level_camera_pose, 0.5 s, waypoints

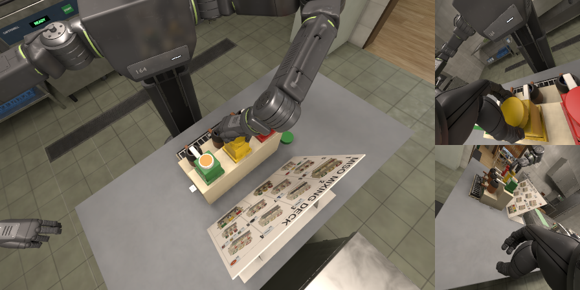R -509 550 61, 0 100 0, 100 0 5, 22, tips 13 22 104, 20 57 105, 6 56 105, -9 34 55, -18 33 50. L -2 505 297, 2 100 2, 94 -1 -35, 52, tips 13 -3 104, 20 -69 105, 5 -68 105, -9 -36 47, -18 -35 43. Base. Camera 750, -9 88 47, 99 10 0
R373638265500600500600500505022t500500500i500500500m500500500r500500500l500500500 L500626324502600502594499465052t500500500i500500500m500500500r500500500l500500500 B500500500

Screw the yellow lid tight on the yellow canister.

R373637265500600500600500505022i500501500l499500500 L500626324500600502573499568056t499499500i500496500m500495500r500500505l500501506
